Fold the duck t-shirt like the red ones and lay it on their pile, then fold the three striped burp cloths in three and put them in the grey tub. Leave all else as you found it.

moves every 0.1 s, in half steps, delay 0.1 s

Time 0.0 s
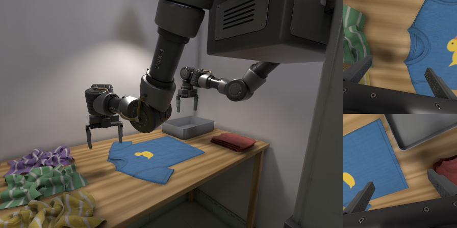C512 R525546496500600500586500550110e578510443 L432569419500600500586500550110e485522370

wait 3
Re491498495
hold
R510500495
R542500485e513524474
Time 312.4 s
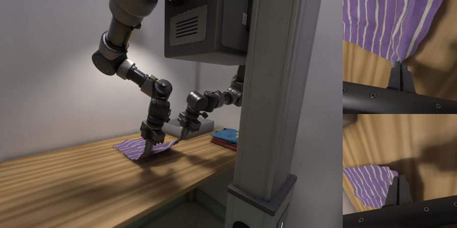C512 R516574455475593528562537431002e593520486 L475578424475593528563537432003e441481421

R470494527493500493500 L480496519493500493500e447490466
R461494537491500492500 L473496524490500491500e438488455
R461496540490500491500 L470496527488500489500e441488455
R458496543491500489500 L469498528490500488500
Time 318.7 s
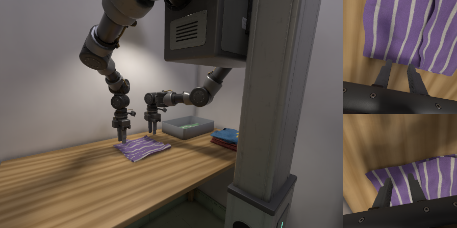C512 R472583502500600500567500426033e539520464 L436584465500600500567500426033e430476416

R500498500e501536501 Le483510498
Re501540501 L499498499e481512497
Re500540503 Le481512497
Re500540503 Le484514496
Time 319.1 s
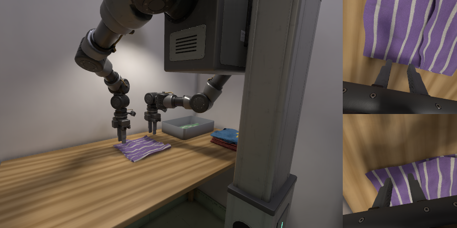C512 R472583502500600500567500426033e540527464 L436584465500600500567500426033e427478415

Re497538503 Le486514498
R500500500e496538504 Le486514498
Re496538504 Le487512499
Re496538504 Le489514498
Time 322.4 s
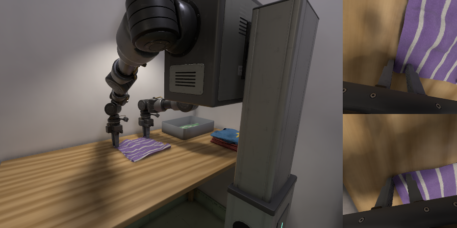C512 R461596517502600497567497426026e523530476 L422596479502600497567496426026e448499431

R501506499500500500496 L501508499500500500495e494500495
R501506499 L501508496e493500496
R504506498500500500494 L500508497500500500495e493500496
Le496502496
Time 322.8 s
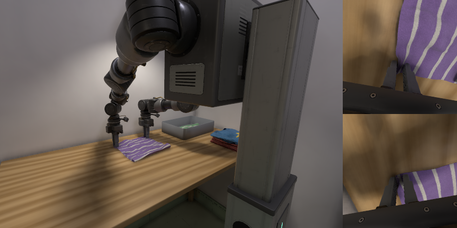C512 R461596517502600497567497426015e524530476 L422596479502600497567496426014e447499430

R504508498499500499497 L501508499500500500497
R503508497
L500508497
R506508497 L501508496
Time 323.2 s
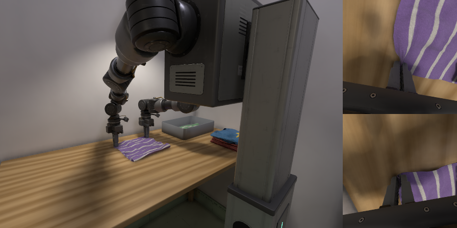C512 R461595516502600497568497426007e524531476 L423596478502600497567496426004e446498430

hold
L503508497
hold
L503508497
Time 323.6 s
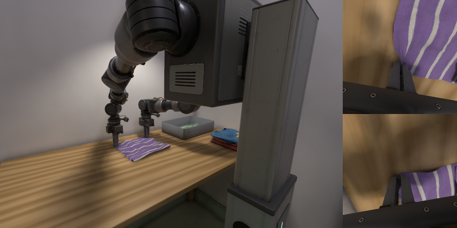C512 R461595516502600497568497426007e525532475 L423596478502600497567497426004e445498429

hold
hold
R504496496503500503500 L504498493503498503500
R507484493507500507500 L508484491507498507500
R511468488513502509500 L509464490512500511500
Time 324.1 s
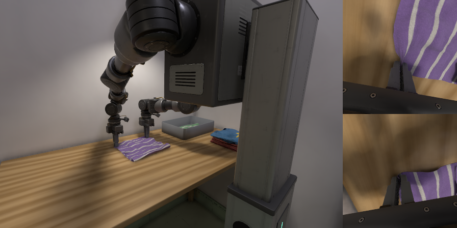C512 R462595516501600498568498426005e526533475 L423596478501600498567497426003e441497428

R513452485515502513495 L513448485515502513500e415466442
R522448479516500515500 L520442481516500515500e426470441
R526450475515500513500 L523448478516500512500e442472450
R527456470513500512500 L526456472515500511500
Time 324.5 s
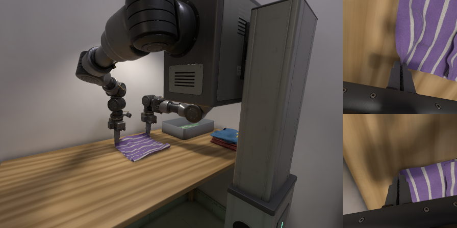C512 R464588514493600507567510426002e536543470 L425588475493600506567509426003e423489416

R530462467512500511500 L527464468512500511500
R532472464512500511500 L529472465512500511500
R534480463512500511500 L532478464512500511500
R538486461512500511500e560528487 L535486462510500509500
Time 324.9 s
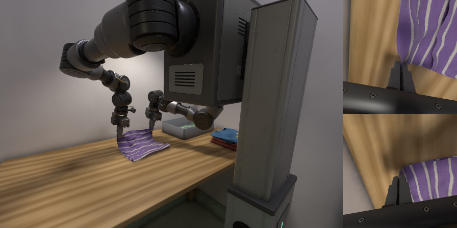C512 R471578506483597518565525428002e547550467 L431578468483597518565525429003e415485408

R541488458510500509500 L536490460510500509500
R539494457510500509500 L536494457510500509500
R538498459509500508500 L538500459509502508500e504504504
R538508459507500507500 L536508460506500508500e509500517
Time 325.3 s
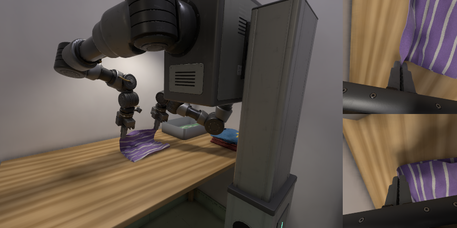C512 R479575497476593526563536431002e561556466 L439575460476593527563536431003e413485405

R538518459506500505500 L535516462506500505500e515502519
R536524463506498505500 L534524460504500504500e519502523
R534528463504498504500 L532528462504500504500e525510526
R534534463500500500500 L532534462499500501500e521524519
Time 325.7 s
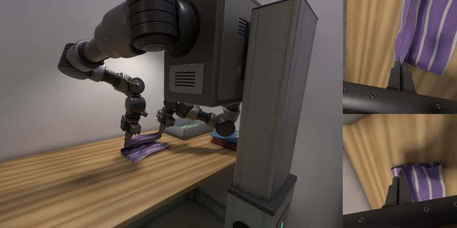C512 R487578489472591531561542433002e574558469 L447578451472591531561542433003e416486409

R534542463494500497500 L532542462494500497500e513536506
R531542466491500495500 L527542468493500493500e510536495
R528540469491500492500 L527542470491500492500e505532494
R524534473488500486500 L524534471485500487500
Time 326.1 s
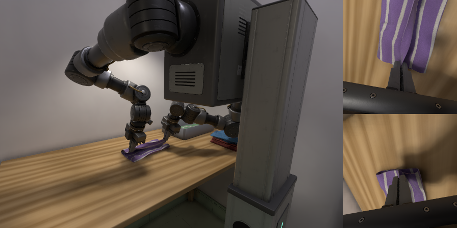C512 R494587481473592529562539432002e583559467 L453587443473592529562540432003e420492411

R523526475484500482500 L523526475481500483500
R516516479482500484500 L517516481482500484500
R511510485487500488500 L511510488487500488500e489512482
R505504494 L505504494493500493500
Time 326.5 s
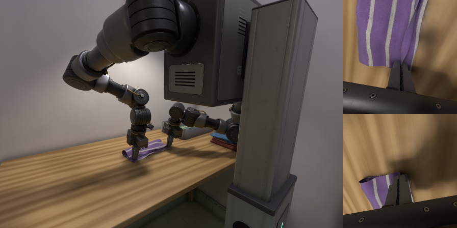C512 R499592476483597518565525428002e582562456 L458593438483597518565525428003e419496408

hold
R501500501499500499500
hold
hold
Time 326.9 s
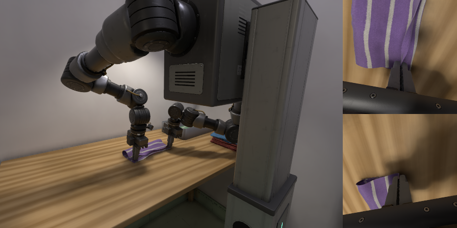C512 R499593475485598515566521428002e581562455 L459593437486598515566521428003e418497407

hold
hold
hold
R501502499 L503498494501500501500
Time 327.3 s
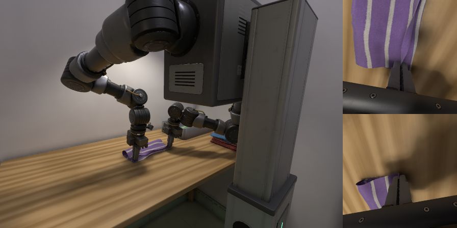C512 R499593475486598515566521428002e580562454 L459593437486598515566521428003e418497407

L507498490503500503500
R503500497 L508500488503500503500
R503500497500500500510 L507500490503500503509
R501500499497500497500 L504500493500500500500
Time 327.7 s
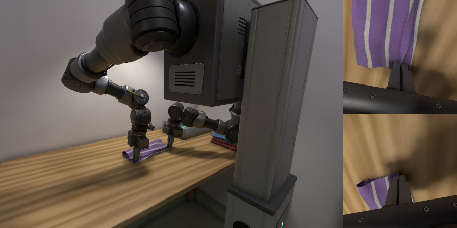C512 R500593474486598515566521428002e581562454 L460593435484597517566523428003e418498407

R501500499496500496521 L503500497496500496520
R499500499494500495500 L501500499493500493500
R499500499494500495514 L501498499493500493512
R499498499496500496500 L501498499493500493500
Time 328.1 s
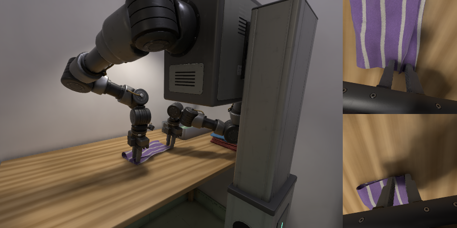C512 R500593474488598512566517427023e579562453 L460593435486598514566520428023e418498406

R501498499496500496512 L501498499493500493512
R500498500496500496500 L503498497493500493500
R499498499496500496500 L503498497495500493500
hold
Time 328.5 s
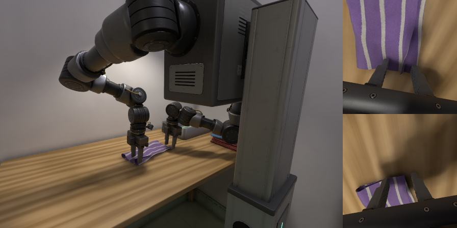C512 R500592474491599508567512427046e576562451 L461592434492599508567512427047e417497406

R500500500499500499500 L500500500499500499500
hold
hold
R500496500 L500492500500498500503
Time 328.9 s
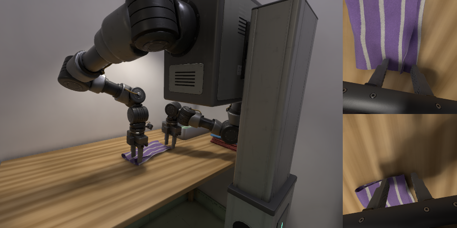C512 R500592474492599507567510427046e575562451 L461592434493599508567510427047e416496405

R497492500501498499500 L500484500500494500506
R496490499501494499500 L501484499500490500500
R493494499500492500500 L504488496501488499500
R493500499499492499500 L508494491500488497500
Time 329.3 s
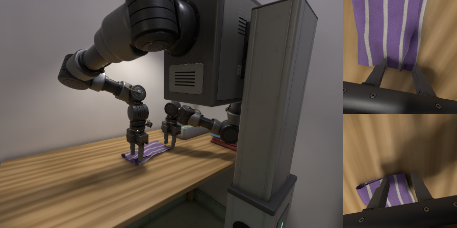C512 R499591474493599508569510429046e574562452 L461590434493599507571510430053e416495405

R493506499500492497500 L509500490500488497503
R493510499500492497500 L508506491499488499500
R494514500499492499500 L507510493499488499500
R497516500 L504522496
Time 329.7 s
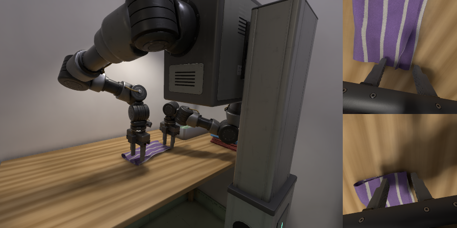C512 R497592474494600507573509433046e572561451 L463590432494600506577509437056e416496405

R499518499 L503532497500496500500
R500516500 L501530499
R500512500500500500494 L500522500500500500493
R499510501
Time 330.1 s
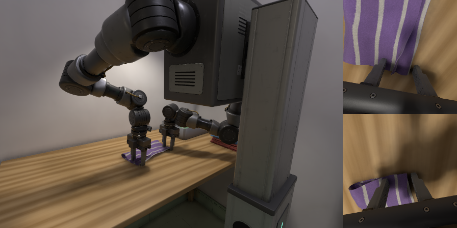C512 R497595474494600506574508434046e572562450 L463595431494600506579508439055e417500404

R499510501500500500489 L497512503500500500486
R496510504 L494510503
R493508507501500501490 L485510511503500503490
R493508507503500500490
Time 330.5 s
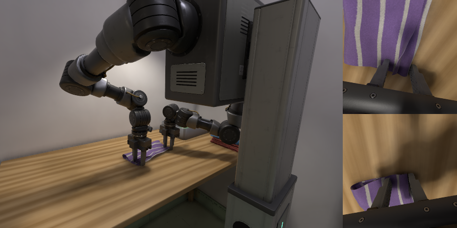C512 R497596473494600506574508434029e572562450 L464596431495600505579507439036e417501404

R495508506501500499496 L489508509503500503490
L489508509503500503490
R495508506500500500490 L494508503501500499495
R496508504 L494508503
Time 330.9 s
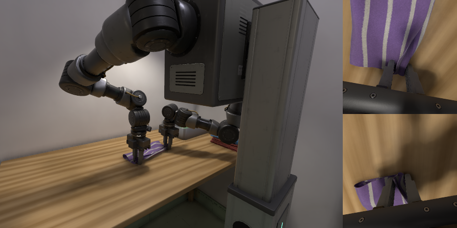C512 R496595474494600507574509434017e572561450 L462596432493600506579509439020e417500404

R497510503499500499493 L496510502500500500492
R499510504 L494510503e500498503
R499510504499500499495 L494510503499500499493
L494510503499500499493
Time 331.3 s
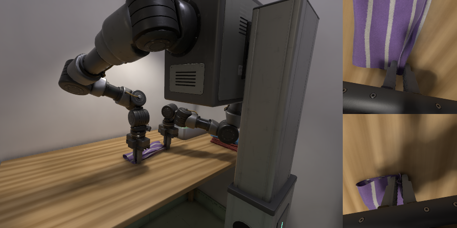C512 R495595474493600506574509434007e571561450 L462595433494600507579509439011e417500404

R499510504 L493510502500500500494
R497510506 L493510502500500500494
R497510506 L493510502500500500495
R497510506
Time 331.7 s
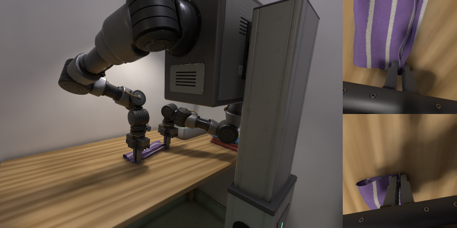C512 R495595475493600506575509434006e570561450 L462595433494600507579509439011e417499404

R499510504501500499490 L493510502
hold
hold
hold
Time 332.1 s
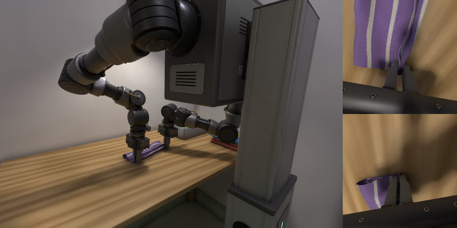C512 R495595475493600507575509434003e570561451 L462595433494600507579509439011e417499404

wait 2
R499496504501502501500 L494496503501502501500
R497480506504502504500 L492480506505504507500
R498458509509504508500 L491458510509506511500
R498440509513504512500 L492440515510508512500e504444531
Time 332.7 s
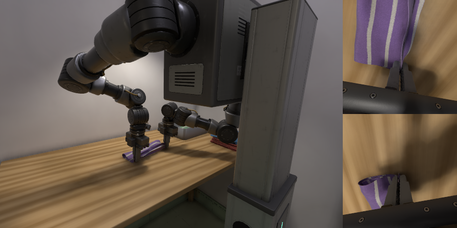C512 R494593476491599509574512433003e571561452 L460593434491599510577513438005e417498405

R499434507515504513500 L494434516512508514500e512426543
R498438509513504512500 L491436519513506515490e516430542
R494440513512504514500 L487438520512504514500e520426540
R489438515512502514500 L484440521512504514500e522424539
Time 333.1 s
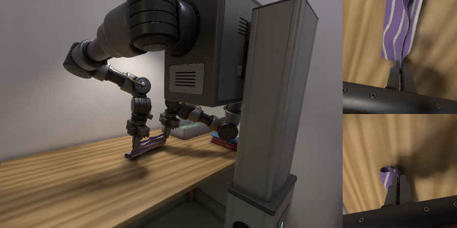C512 R494579477482596520569526433003e573560459 L459579438482596520572527436005e418485412

R489440515512502514500 L484442523512504514500e526428534
R488440516512502514500 L483440525512504514500e530420533
R487442520513502512500 L481440526511504515500e530428527
R487442523513502512500 L480442528511504515500e525440520
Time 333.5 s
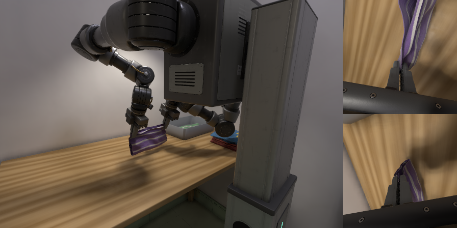C512 R491565481473592528565539435003e571558466 L455565443473592529567539437005e423468419

R484442526512502514500e484484529 L479444532510504512500e528430517
R481444526512504514500 L476444532512504514500e529428513
R482444529512504514500 L476444532512504514500e520442505
R480442533512502514500 L473442535512504514500e513452498
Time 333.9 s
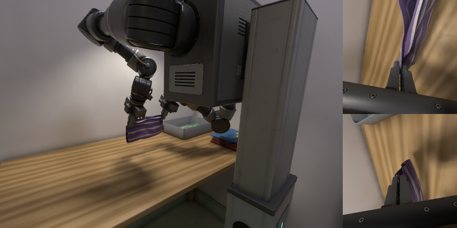C512 R488553486465586537559551438003e568555473 L450553450465586537560551439005e429453423

R479444535513502512500 L471444538512504514500
R478448534513502512500 L471448538512502514500
R482456529510502509500 L476456532510502512500
R487470523506502508500 L481470524508502510500
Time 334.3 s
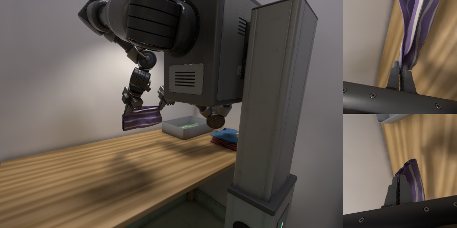C512 R483541494458579545553561442003e563551480 L444542458458579545554561442005e431444422

R494484513 L491484513
R499496504503500503500
hold
R500500500500500500500
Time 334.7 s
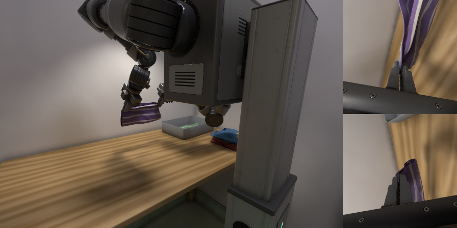C512 R482539496456576548551565443003e562549483 L443539460457577547552564443005e431441421

hold
hold
hold
R501500499
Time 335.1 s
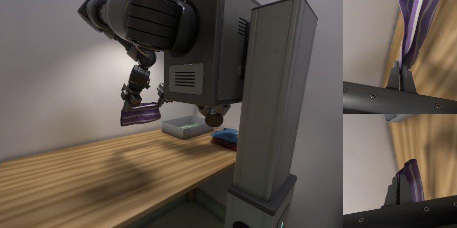C512 R482539496457577547551564443003e562549483 L443539460457577547552564443005e431441421

hold
B500500498
B500500490
B500500477
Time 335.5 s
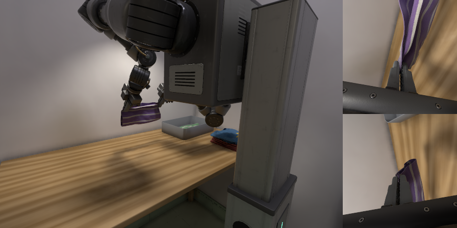C512 R482539496457577547551564443003e562549483 L443539460457577547552564443005e431441421

B500500462
R505500504 L503500503 B500500450
B500500440
L503500502 B500500432
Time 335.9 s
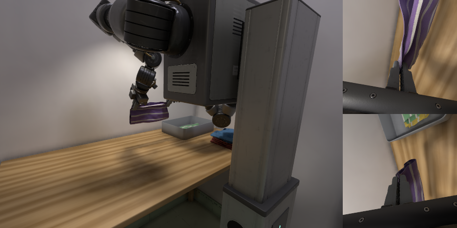C512 R497539504463577552544564437003e572549481 L453539473463577552544564437005e436441433

L503498499502502501500 B500500428
R503498499 B500500427
L500500500500500500500 B500500429
B500500433
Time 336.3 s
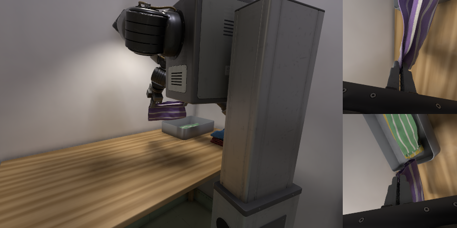C512 R525538512475577559529564429003e593549474 L476539492476576560529564429005e450441456

B500500442
R498500499 B500500452
L497498497 B500500464
R496500499 B500500478
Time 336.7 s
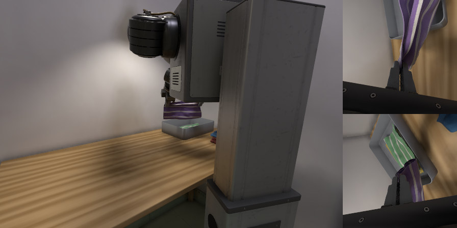C512 R548539514485577563517564425003e609549464 L496539503486577563517564425005e465442473

L497500497
R496500499 L494500499
hold
L498500500
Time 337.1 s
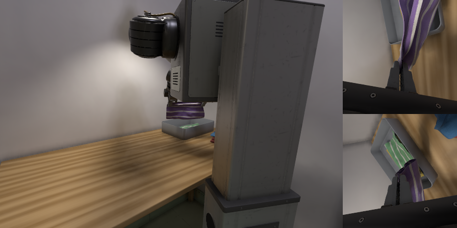C512 R550539514487577563515564425003e612549462 L498539504487577563515564425005e468441476

hold
hold
hold
hold
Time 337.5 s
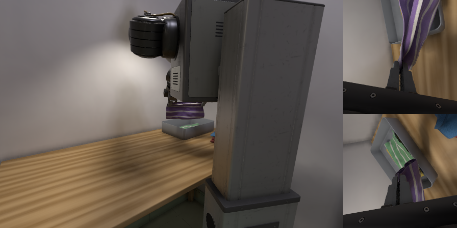C512 R550539514487577563515564425003e612549462 L498539504487577563515564425005e468442476

R507500518500496500500 L511500508500496500500e522488500
R514500540500492500500 L525500517500492500500e549480500
R522500562500488500500 L539498528500488502500e559486502
R525500577500486500500 L546500536498484500500e556498503
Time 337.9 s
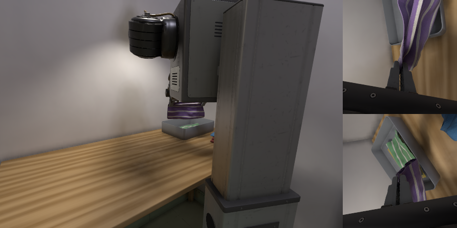C512 R552539520484577562518564425003e611550461 L501539506485577562518564426005e473440476

R522498582500484500500 L543500539498482500500
R517500579500482498500 L537500540500484500500
R513500576500482498500 L531500541500484498500
R512498574500484498500 L527500540500482498500
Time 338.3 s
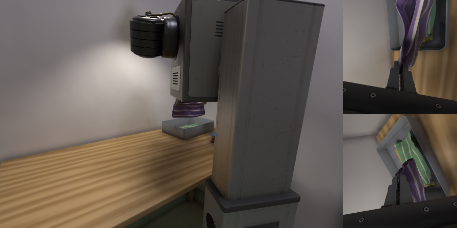C512 R557539537477578558528563428003e600551457 L510539515477577559528564428005e484440477

R508500571500484498500 L522502541500482500500
R505500568500482500500 L518502540500484500500
R499500567500482500500 L512500539500484500500
R493498564500482498500 L507500538498482500500
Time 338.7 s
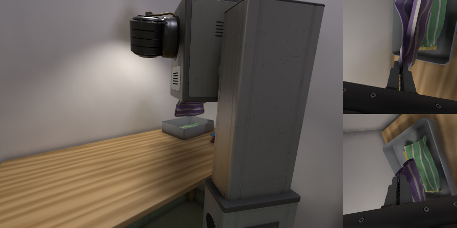C512 R558540552469578554537562431003e585546461 L515539524470578555537563432005e491444477

R490498559500482498500 L501500537498482500500
R488500559500482500500 L499502536500482498500
R485500554500484500500 L495502536500482498500
R479500553500484498500 L491502535500482500500
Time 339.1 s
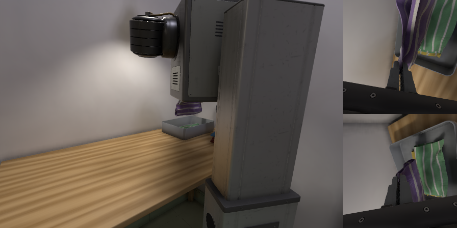C512 R556540565463579549546562436003e576536469 L515540532463579550547562437005e496448478

R474502548499486496500 L483504533498486498500
R470508547495488495500 L477510532495490495500
R461520549491494492500 L465522540491494492500
R458534549490498490500 L458536547488498489500e465544511
